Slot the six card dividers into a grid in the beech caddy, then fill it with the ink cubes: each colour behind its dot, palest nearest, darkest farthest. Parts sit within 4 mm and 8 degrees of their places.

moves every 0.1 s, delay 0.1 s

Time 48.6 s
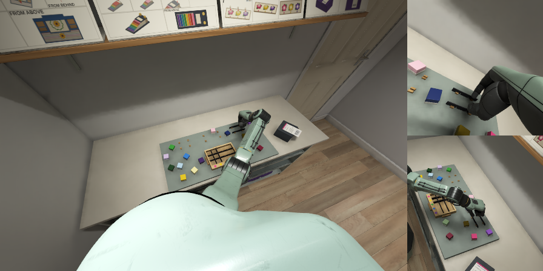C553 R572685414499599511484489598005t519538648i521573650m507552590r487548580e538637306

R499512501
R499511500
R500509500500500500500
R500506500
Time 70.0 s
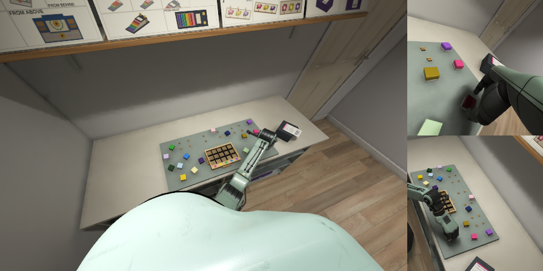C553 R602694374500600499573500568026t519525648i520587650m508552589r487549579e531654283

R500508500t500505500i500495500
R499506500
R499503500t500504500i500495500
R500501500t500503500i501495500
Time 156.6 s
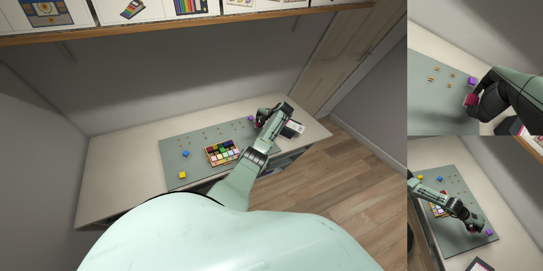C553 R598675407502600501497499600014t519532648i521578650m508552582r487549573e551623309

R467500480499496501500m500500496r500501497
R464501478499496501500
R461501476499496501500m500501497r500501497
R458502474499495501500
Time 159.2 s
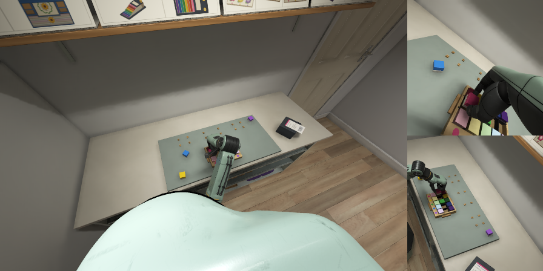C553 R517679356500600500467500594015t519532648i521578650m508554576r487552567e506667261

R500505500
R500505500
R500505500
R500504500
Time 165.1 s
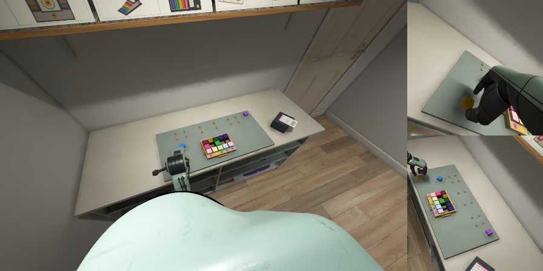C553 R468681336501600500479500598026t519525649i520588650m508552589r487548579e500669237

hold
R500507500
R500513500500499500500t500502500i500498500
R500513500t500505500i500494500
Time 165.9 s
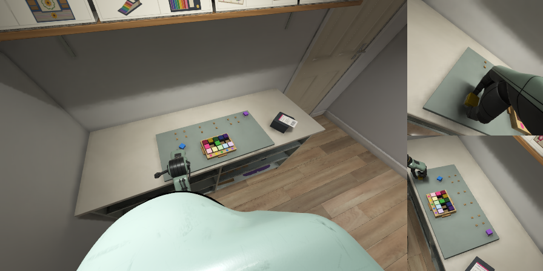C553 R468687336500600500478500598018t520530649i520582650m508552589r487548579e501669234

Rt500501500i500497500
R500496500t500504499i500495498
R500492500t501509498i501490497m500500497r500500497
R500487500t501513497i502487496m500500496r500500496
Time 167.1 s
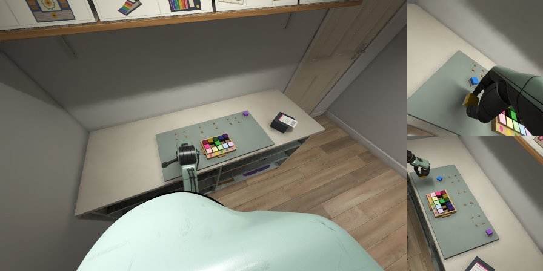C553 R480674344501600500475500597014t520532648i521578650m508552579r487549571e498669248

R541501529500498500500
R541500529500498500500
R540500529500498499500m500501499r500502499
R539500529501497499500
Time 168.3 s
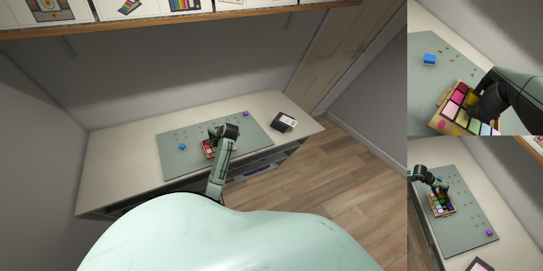C553 R519678373501600500467500594015t520532648i521578650m508554576r487552568e510663275

hold
R500501500
R500502500500501501500
R501504500
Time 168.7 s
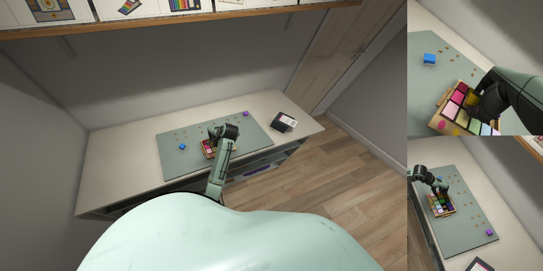C553 R519679373501600500467500594015t520532648i521578650m508554576r487552568e510663274

R501505500
R500505500
R499504500
R500504500
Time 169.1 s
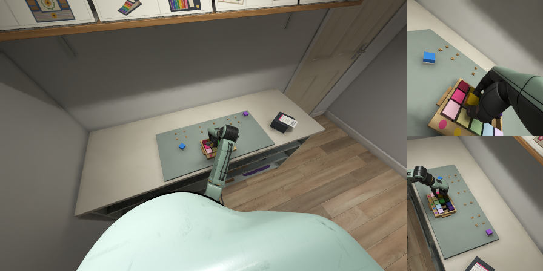C553 R519681373500600500468500595015t520532648i521578650m508554576r487552568e510663274

R500504500
R500503500
hold
hold
R500500500t501506499i501494499
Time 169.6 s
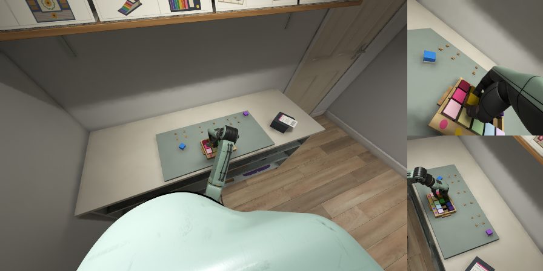C553 R519682373500600500468500595015t520532648i521578650m508554576r487552568e509664273

R500499500t500499500i500499500
Ri500501500
hold
Rt500499500i500501500
Ri500501500
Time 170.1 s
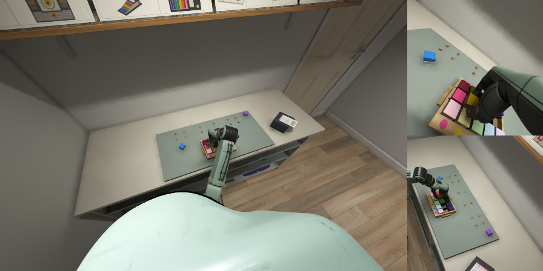C553 R519682373500600500468500595018t520530649i521579650m508554576r487552568e509664273

Rt500495500i499505500m500500501r500500501
R500498500t500496500i499506500m500499506r500498505
R498494500t500498500m500498509r500499506
R494490500500499500500m500498509r500499506
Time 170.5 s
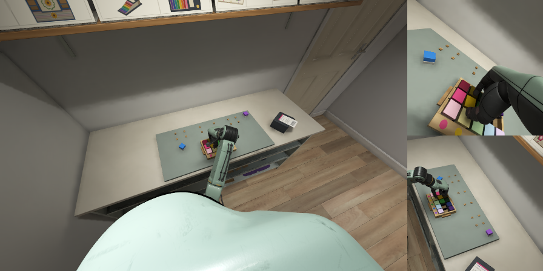C553 R519682373500600500468500595023t519526649i520584650m508554578r487552569e509664273

R488491500500495500500m500500507r500499506
R480495499500491500500t500499500i500501500m500499504r500498505
R470498499500487500500m500500503r500498504
R462500499500484500500
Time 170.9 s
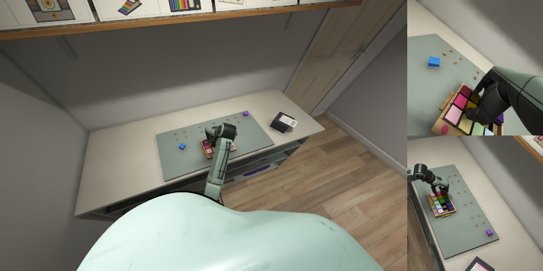C553 R514678373500600500461500592024t519526649i520586650m508552588r487549577e509663275

R457500499500482500500
R456500498500482500500r500500501
R456500498500482501500
R456500499500482501500
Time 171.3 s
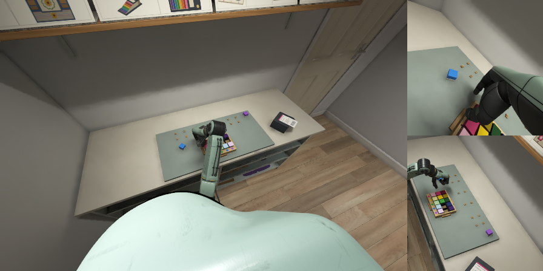C553 R496678372501600501438500579025t519526649i520587650m508552589r487548579e505663277

R457500499500482501500
R460500499500483500500
R468501499500486500500
R477503499500489501500
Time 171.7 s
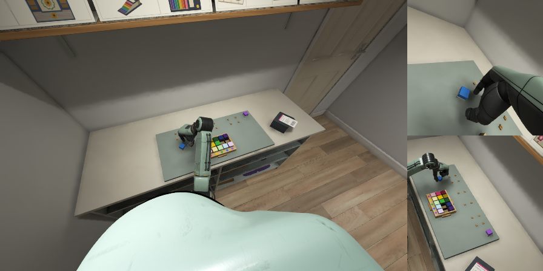C553 R477678372501600501419500559025t519525649i520587650m508552589r487548580e501661281

R487507499500494501500
R495509500
R498506500
hold
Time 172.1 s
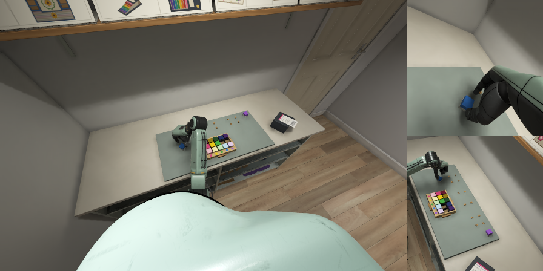C553 R470681371501600501414500550025t519525649i520587650m508552589r487548580e499661283

hold
hold
R500505500
R500510500500499500500
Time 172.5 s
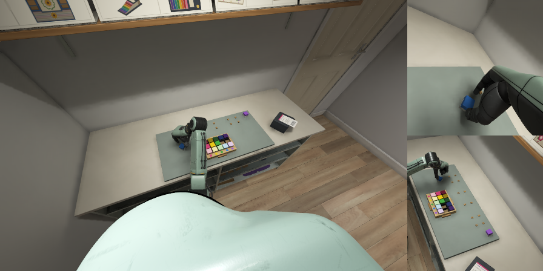C553 R470682371500600501414500551025t519525649i520587650m508552589r487548580e499661282

R500511499
R500509500t500502500i500497500
R500507500t500505500i500494500
R500506500i500494500
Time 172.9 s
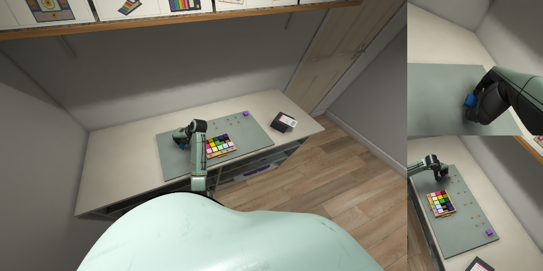C553 R470686371500600501413500550024t519526649i520586650m508552589r487548580e499661281

R500504500t500504500i500494500
Rt500504500i501494500
Rt500504500i501494500
R500499500t500501500i500497499
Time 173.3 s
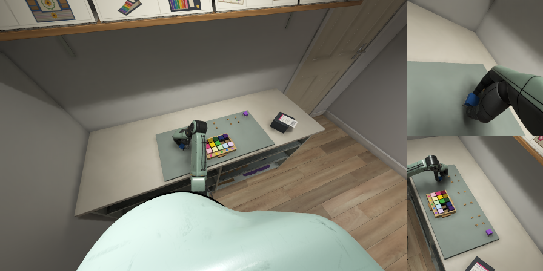C553 R470688371500600501413500550016t519531649i520579651m508552589r487548580e499662280

R500496500t501506499i501493498m499501499r500500498
R500491500t501511497i502489496m500500496r500500496
R500484500t501513497i502488497
R501479500t501514497i502487497m500500496r500500496
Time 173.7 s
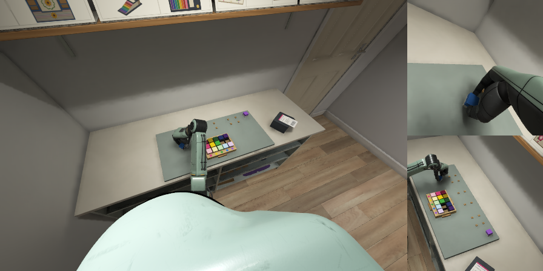C553 R470685371500600501413500550015t520531649i521578650m508552587r487548577e499661281

R504477501500501501500m500500496r500500497
R510478501500503501500m500500496r500500497
R522485502499507500500m500500496r500501497
R534493504499511500500
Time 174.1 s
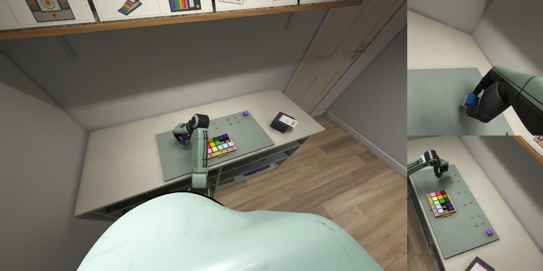C553 R473675372500600501415499553014t519532649i521578650m508552582r487548573e500660284

R545498505500513500500m500500496r500501497
R551501506500515499500
R553501506500516499500t502513497m500501497r500501497
R554501506500517500500
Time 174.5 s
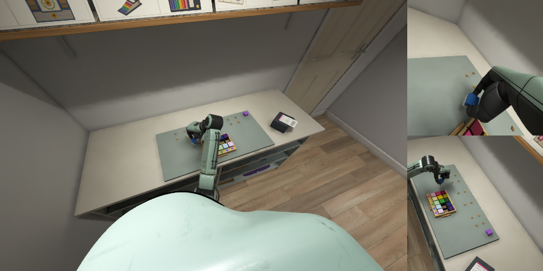C553 R494675374500600500428500570014t519532649i521578650m508552578r487550570e505660283

R554501507500517500500
R553501507500516499500m500501499r500501499
R553500506500516499500
R551500506500516499500
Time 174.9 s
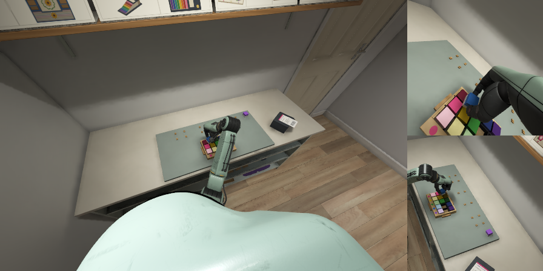C553 R518675377499600500448499586015t520532649i521578650m508554576r487551568e512660282

R544502505500514499500
R535503504500511499500
R521507503500507499500
R509510501
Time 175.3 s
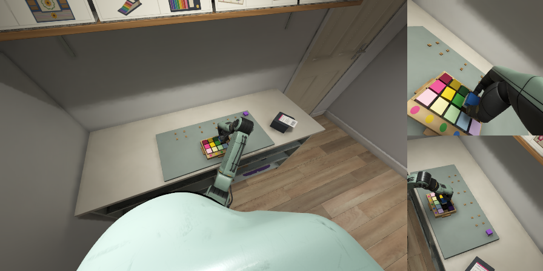C553 R536676379499600500466500594015t520532649i521578650m508554576r487551568e518658283

R502507500
R500502500500500499500
hold
hold
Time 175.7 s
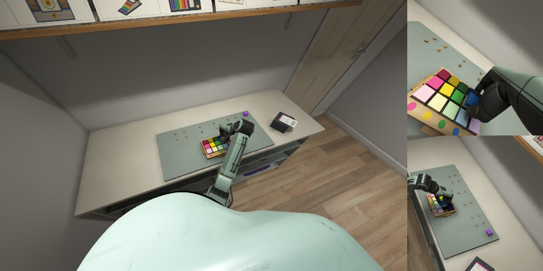C553 R537678379500600500467500594015t520532649i521578650m508554576r487551568e518659282

R500501500
R500503501501501499500
R500504501
R499505500
R500505500
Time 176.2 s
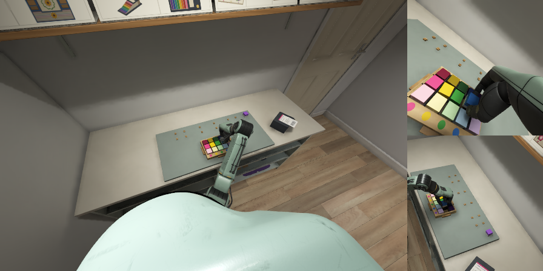C553 R537679379501600501468500595015t520532649i521578650m508554576r487551568e518659282

R500505500
R500505500
R500505500
R500503500
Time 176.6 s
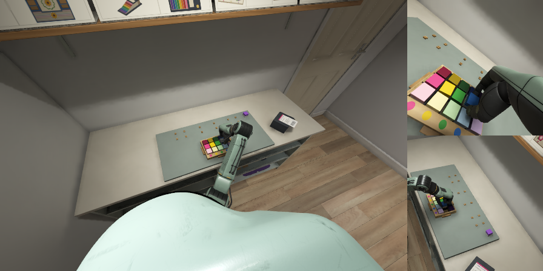C553 R537682379501600501468500595015t520532649i521578650m508554576r487551568e517659281

hold
R500500500
hold
hold
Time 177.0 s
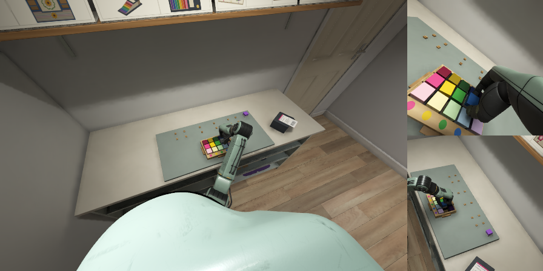C553 R537682379501600501468499595015t520532649i521577650m508554576r487551568e517660281

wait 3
R500499499t501507499i500494499
R500498499t500501500i500500501
Rt500499500i500501500
Rt500499500
Rt500499500i500500499
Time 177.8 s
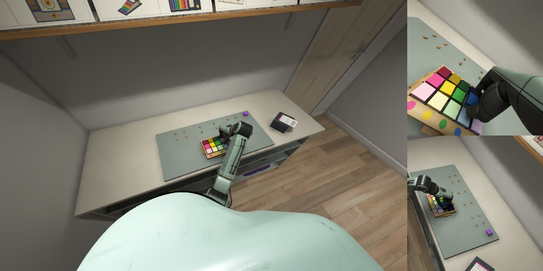C553 R537682379501600501468500595017t520531649i521580651m508554576r487551568e517660281

Rt500499500
Rt500495500i499505500m500500501r500500501
R500498500t500494499i499507499m500499506r500498505
R501492502t500496500i499505500m500499507r500499506
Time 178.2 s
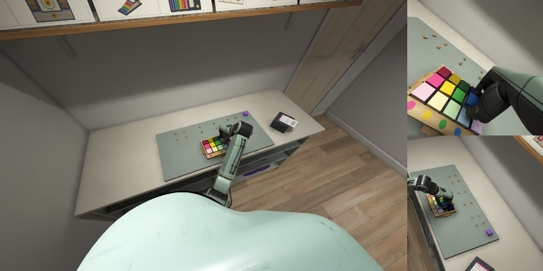C553 R537682379501600501468500595020t520529649i521581650m508554576r487551568e517660281

R503486505t500500499m500500507r500499506
R509487512t500502500m500500507r500499506
R516491521500499501500t500501500i500501500m500499506r500499506
R523495531t500499500r500499504
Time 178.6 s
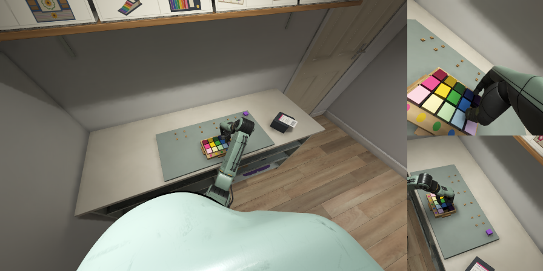C553 R539677382501600501468500595025t520526648i520586650m508553585r487549575e520657285

R528497537500498500500
R529498538m499500501
R528499538500499500500
R526499535500499500500m500500501
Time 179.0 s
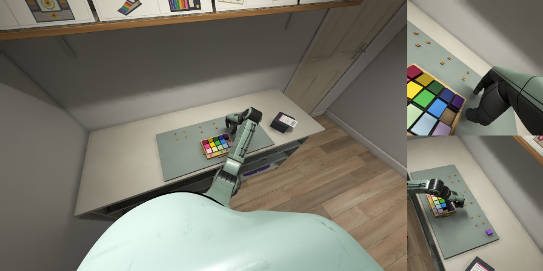C553 R550676397500600500465500594026t520525648i520587650m508552589r487549579e528647298

R525498532501499499500
R523499529501499499500
R519499526501499500500
R517499524501499500500
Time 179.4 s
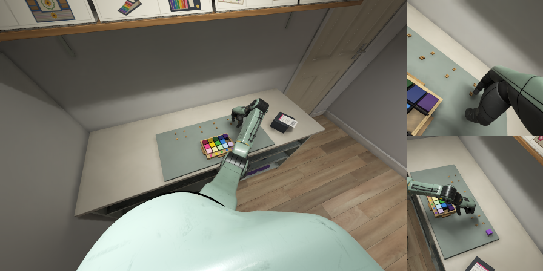C553 R561675411500600499463501593026t520525648i520587650m508552589r487549579e537632311

R514499519501499499500
R510499513
R505500507
hold
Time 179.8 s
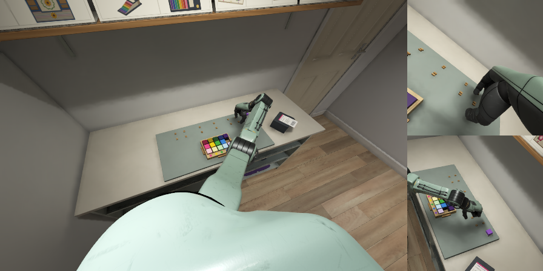C553 R568675420500600499462501593026t520525648i520587650m508552589r487549579e542618319

hold
hold
hold
R499500500
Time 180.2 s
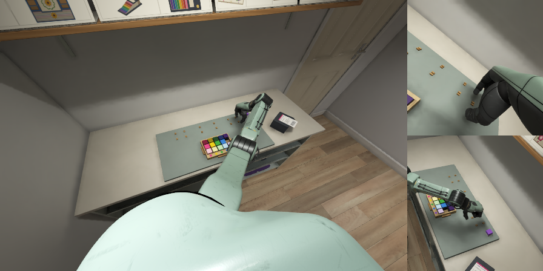C553 R568675420500600500462500593026t520525648i520587650m508552589r487549579e542617319

B500500499
R498499501 B500500497
R498499501 B500500496
R497500501500499500500 B500500495
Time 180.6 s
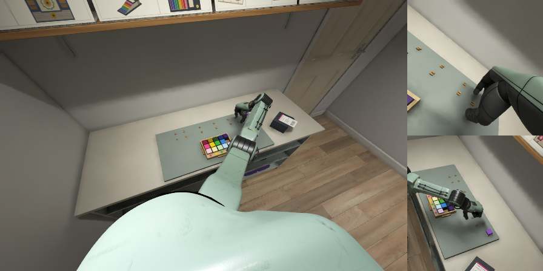C553 R568675421500600500462500593026t520525648i520587650m508552589r487549579e542618319

R495500501 B500500494
R494499502500499500500 B500500492
R492500502 B500500492
R491500502500499500500 B500500491
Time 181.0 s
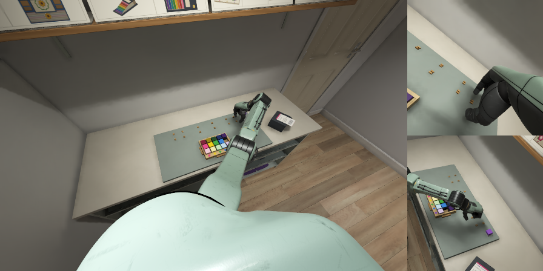C553 R566675421500600500461500592026t520525648i520587650m508552589r487549579e541618320

R489500503500498500500 B500500490
R488500503500498500500 B500500489
R487500503500498500500 B500500488
R485500504500498500500 B500500487
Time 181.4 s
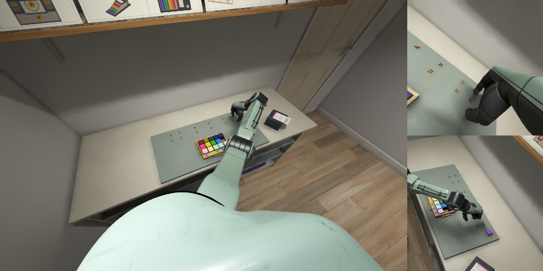C553 R561675423501600500459500591026t520525648i520587650m508552589r487549579e539618320

R484500504500498500500 B500500486
R483500504500497500500 B500500486
R481500504 B500500485
R480500504500497501500 B500500484
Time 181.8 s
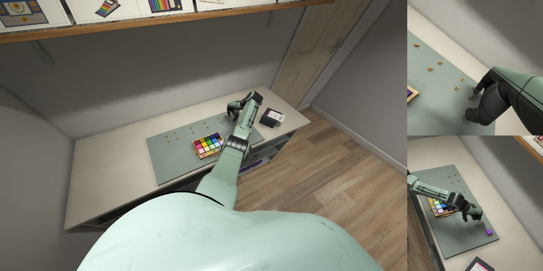C553 R554675424501600500456501590026t520525648i520587650m508552589r487549579e536619321

R480500503500497501500 B500500482
R479499504500497500500 B500500482
R476500504500497500500 B500500481
R475499504500496500500 B500500481
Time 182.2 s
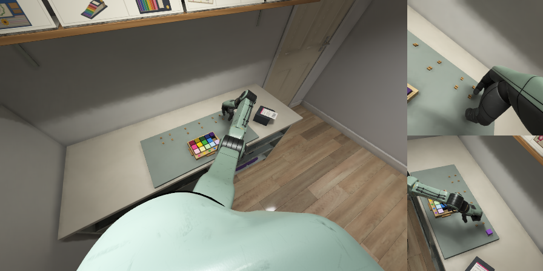C553 R545675426500600500452500588026t520525648i520587650m508552589r487549579e532620322

R474500504500496500500 B500500480
R473500504500496500500 B500500479
R473500503500496500500 B500500478
R472500503500496500500 B500500478
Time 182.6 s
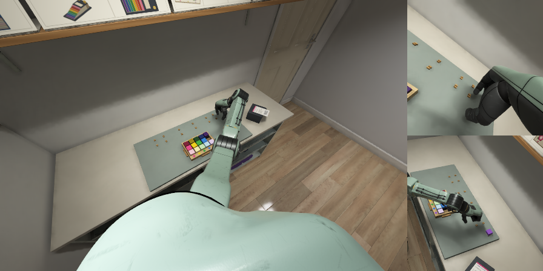C553 R533675428501600500447501585026t520525648i520587650m508552589r487549579e526621324

R470500502500496500500 B500500478
R469500502500496500500 B500500478
R469500502500496501500 B500500477
R469499501500496501500 B500500477
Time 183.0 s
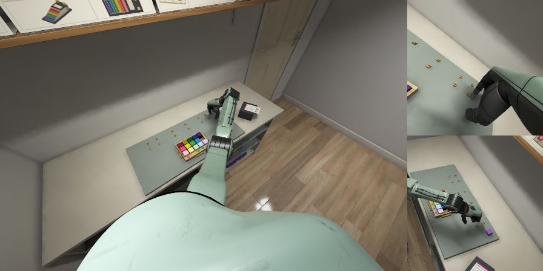C553 R520675429501600500441501581026t520525648i520587650m508552589r487549579e520623325

R469500500500496500500 B500500476
R468500500500495500500 B500500476
R467500500500495500500 B500500476
R466500499500495500500 B500500476
